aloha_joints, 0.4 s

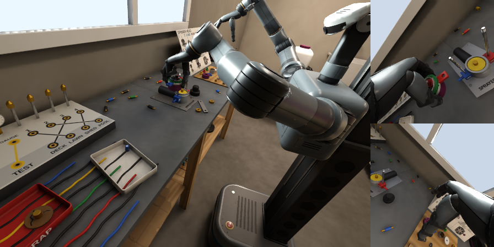R joints 49 101 -8 94 -82 92 -164, 479 -355 295, 0 0 -100, 100 0 0, 96, tips 17 -13 122, 29 106 123, 6 107 125, -18 107 121. L joints 100 61 -78 114 73 -80 66, 589 58 152, 2 14 -99, -99 15 1, 50, tips 17 -9 124, 26 -75 125, 6 -76 125, -14 -42 56. Torso joints 498. Base. Camera 365 735 442, 18 -80 -57, -94 -30 13
[1.752, 1.059, -1.353, 1.989, 1.282, -1.390, 1.159, 0.52, 0.017, -0.009, 0.124, 0.026, -0.075, 0.125, 0.006, -0.076, 0.125, -0.014, -0.042, 0.056, 0.859, 1.768, -0.138, 1.636, -1.430, 1.611, -2.867, 1.00, 0.017, -0.013, 0.122, 0.029, 0.106, 0.123, 0.006, 0.107, 0.125, -0.018, 0.107, 0.121, 0.498, 0.000, 0.000, 0.000]

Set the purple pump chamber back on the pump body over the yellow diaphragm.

[1.891, 0.822, -1.328, 1.765, 1.365, -1.482, 1.168, 0.37, 0.018, -0.028, 0.122, 0.025, -0.065, 0.124, 0.006, -0.066, 0.123, -0.013, -0.042, 0.057, 0.847, 1.773, -0.133, 1.638, -1.426, 1.604, -2.867, 1.00, 0.017, -0.013, 0.122, 0.029, 0.106, 0.124, 0.006, 0.107, 0.125, -0.018, 0.107, 0.121, 0.499, 0.000, 0.000, 0.000]
